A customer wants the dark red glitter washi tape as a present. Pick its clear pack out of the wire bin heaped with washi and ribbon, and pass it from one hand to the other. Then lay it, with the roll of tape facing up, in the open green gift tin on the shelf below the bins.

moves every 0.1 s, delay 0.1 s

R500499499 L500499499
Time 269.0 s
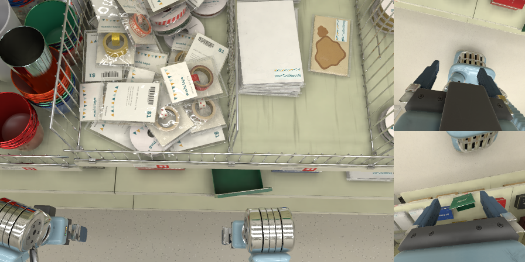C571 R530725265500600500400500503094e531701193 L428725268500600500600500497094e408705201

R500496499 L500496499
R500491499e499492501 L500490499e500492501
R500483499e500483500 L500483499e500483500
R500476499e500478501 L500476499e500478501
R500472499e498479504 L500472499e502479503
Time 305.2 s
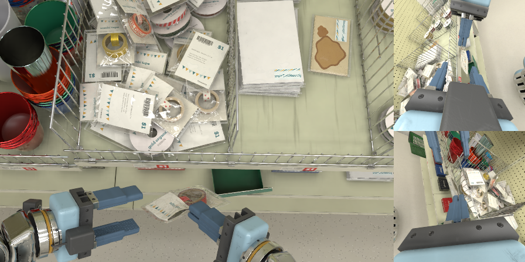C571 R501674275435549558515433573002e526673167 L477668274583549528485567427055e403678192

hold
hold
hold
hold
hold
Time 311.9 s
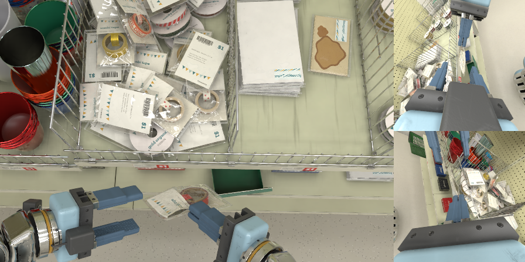C571 R501674275435549558515433573002e526673167 L477668274583549528485567427055e403678192

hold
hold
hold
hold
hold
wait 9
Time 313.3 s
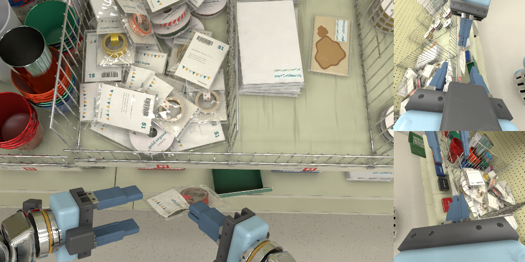C571 R501674275435549558515433573002e526673167 L477668274583549528485567427055e403678192

L507508501491498495500
L514517503483495490497
L518518505485495490500
L519514504491497494497
L520511503495499497500
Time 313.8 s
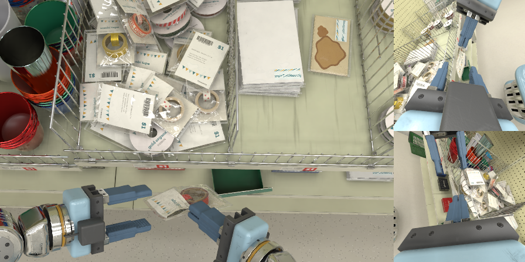C571 R501674275435549558515433573002e526673167 L483674276587544524497553415050e404678194

L519509503498500499497
L512505502
L504501501501500500497
L500498499
L500498498500500500497
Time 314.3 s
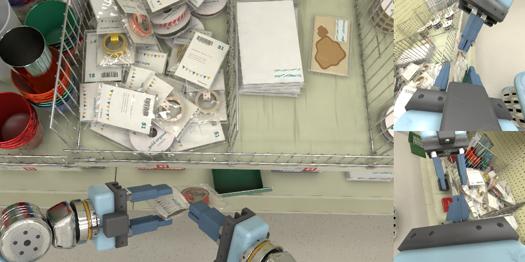C571 R501674275435549558515433573002e526673167 L489678277587543523498551414044e405678196

hold
L500499499500500500497
hold
L500498499500500500497
L500498499
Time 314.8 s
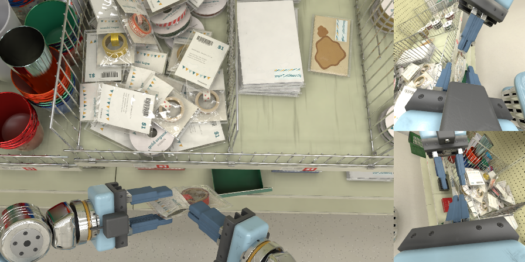C571 R501674275435549558515433573002e526673167 L490678277587543523498550414035e405678196

L500498499500500500497
hold
L500499499500500500497
hold
L500499499501500500497
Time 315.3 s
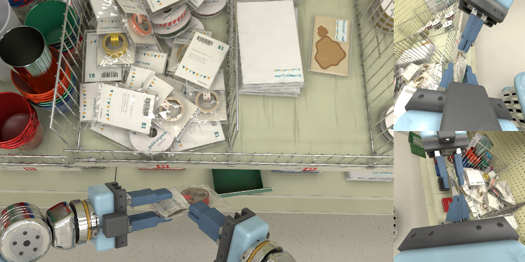C571 R501674275435549558515433573002e526673167 L490678277587543523498550414029e405678196

hold
L500498499500500500497
hold
L500499499500500500497
hold
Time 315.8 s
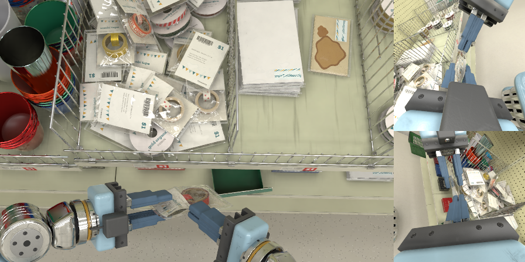C571 R501674275435549558515433573002e526673167 L489678277587543523498551414020e405678196

L500498499500500500497
L500498499
L500499499500500501497
hold
L500498499500500500497
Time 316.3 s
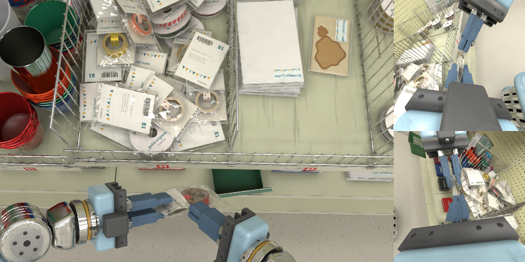C571 R501674275435549558515433573002e526673167 L489678277587544523498551414014e405678196

hold
L500498499500500500497
hold
L500499499500500500497
hold
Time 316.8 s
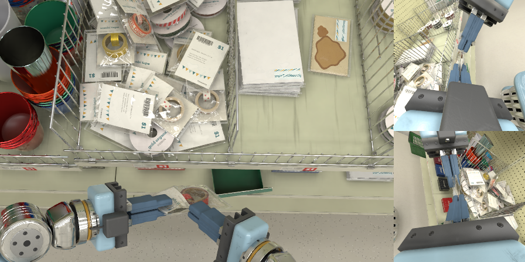C571 R501674275435548558515433573002e526673167 L489678277587544523498550414002e405678196

hold
hold
hold
hold
hold
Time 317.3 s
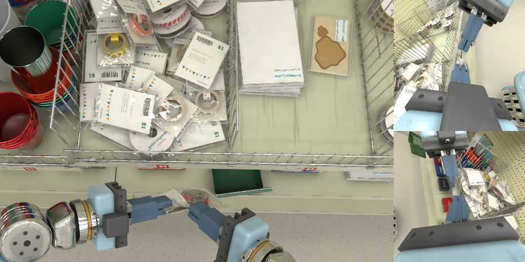C571 R501674275435548558515433573002e526673167 L489678277587544523498550414002e405678196

hold
hold
hold
hold
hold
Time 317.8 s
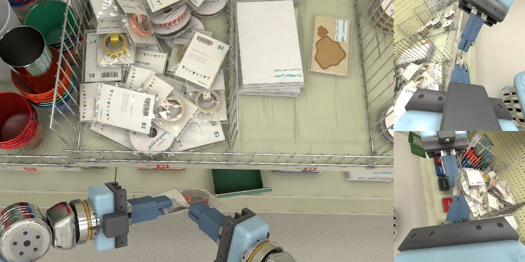C571 R501674275435548558515433573002e526673167 L489678277587544523498550414002e405678196

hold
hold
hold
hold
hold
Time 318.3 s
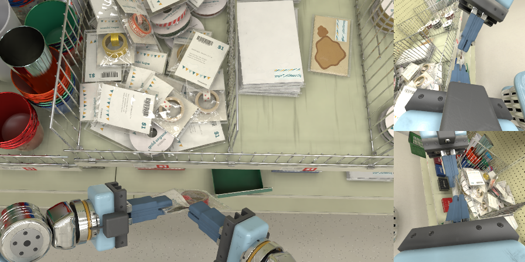C571 R501674275435548558515433573002e526673167 L489678277587544523498550414002e405678196

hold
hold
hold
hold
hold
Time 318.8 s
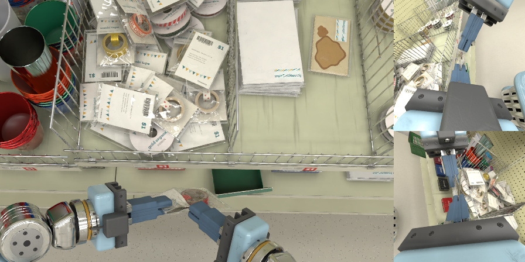C571 R501674275435548558515433573002e526673167 L489678277587544523498550414002e405678196

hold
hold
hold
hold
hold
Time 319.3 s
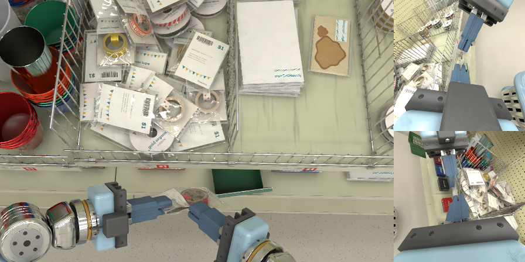C571 R501674275435548558515433573002e526673167 L489678277587544523498550414002e405678196

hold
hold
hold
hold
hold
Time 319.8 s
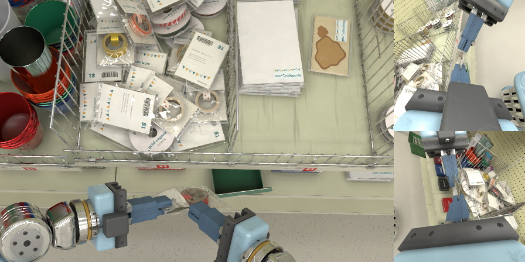C571 R501674275435549558515433573002e526673167 L489678277587544523498550414003e405678196

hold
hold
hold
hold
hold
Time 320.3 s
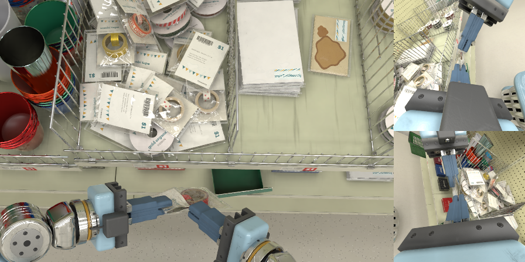C571 R501674275435549558515433573002e526673167 L489678277587544523498550414002e405678196

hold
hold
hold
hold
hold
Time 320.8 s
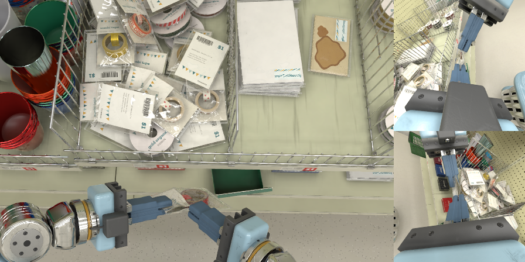C571 R501674275435549558515433573002e526673167 L489678277587544523498550414002e405678196

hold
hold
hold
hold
R500499499500500500538
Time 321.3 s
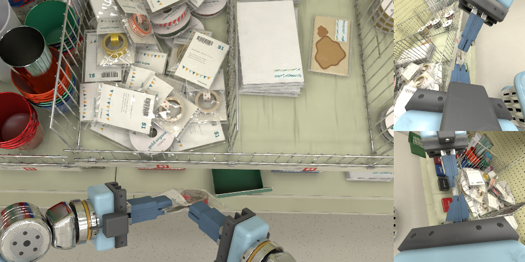C571 R501674275435548558515433573002e526673167 L489678277587544523498550414002e405678196

hold
hold
hold
hold
hold
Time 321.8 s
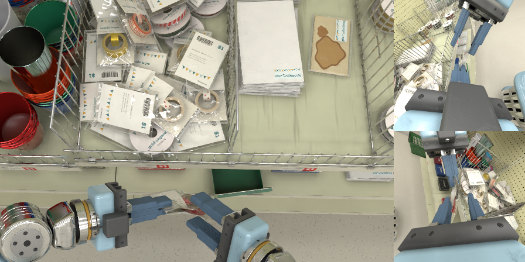C571 R501674275435549558515433573040e526673167 L489678277587544523498550414002e405678196

R500498499
R501498498e496501501
R504496495e491501501
R509492491e489501500
R516487486e488500500 L499508499503501500500
